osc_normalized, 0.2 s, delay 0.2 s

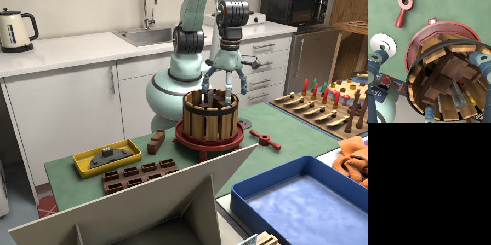R 414 -153 178, -1 -4 -100, -6 -100 4, 135, tips 0 -78 147, 64 38 147, -64 37 147. Base. Camera 1138 -778 576, -74 48 -47, 54 84 -1

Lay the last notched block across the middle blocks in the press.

[-0.084, -0.177, 0.200, 0.001, -0.004, 0.461, -0.75, 0.000, 0.006, 0.003, -0.015, -0.013, 0.005, 0.019, -0.013, 0.007, 0.000, 0.000, 0.000]
